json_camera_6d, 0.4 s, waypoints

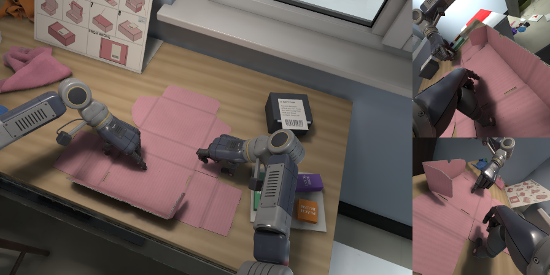R 21 82 896, -26 48 83, -88 -47 -1, 24, tips 16 20 107, 16 75 108, 6 44 73, -10 40 65, -21 39 59. L -224 62 903, -7 56 82, -93 -34 15, 71, tips 15 13 122, 15 -104 124, 6 -44 74, -10 -40 66, -21 -39 60. Base. Camera 807, 8 -57 -82
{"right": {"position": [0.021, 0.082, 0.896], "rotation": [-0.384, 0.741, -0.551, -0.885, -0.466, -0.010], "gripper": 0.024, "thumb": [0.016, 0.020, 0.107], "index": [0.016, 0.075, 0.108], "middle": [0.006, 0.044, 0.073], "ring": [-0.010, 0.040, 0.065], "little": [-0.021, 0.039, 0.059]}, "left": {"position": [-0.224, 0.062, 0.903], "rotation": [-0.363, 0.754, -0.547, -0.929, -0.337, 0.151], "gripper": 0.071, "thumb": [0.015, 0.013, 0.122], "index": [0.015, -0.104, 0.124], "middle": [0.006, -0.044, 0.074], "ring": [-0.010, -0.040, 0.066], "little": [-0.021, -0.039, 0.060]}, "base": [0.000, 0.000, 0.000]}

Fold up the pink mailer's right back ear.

{"right": {"position": [0.021, 0.093, 0.923], "rotation": [-0.384, 0.740, -0.552, -0.882, -0.470, -0.018], "gripper": 0.029, "thumb": [0.016, 0.017, 0.106], "index": [0.016, 0.077, 0.107], "middle": [0.006, 0.044, 0.074], "ring": [-0.010, 0.040, 0.067], "little": [-0.021, 0.039, 0.059]}, "left": {"position": [-0.227, 0.070, 0.912], "rotation": [-0.369, 0.748, -0.552, -0.926, -0.347, 0.149], "gripper": 0.057, "thumb": [0.015, 0.007, 0.123], "index": [0.018, -0.091, 0.127], "middle": [0.006, -0.044, 0.075], "ring": [-0.010, -0.040, 0.066], "little": [-0.021, -0.039, 0.060]}, "base": [0.000, 0.000, 0.000]}
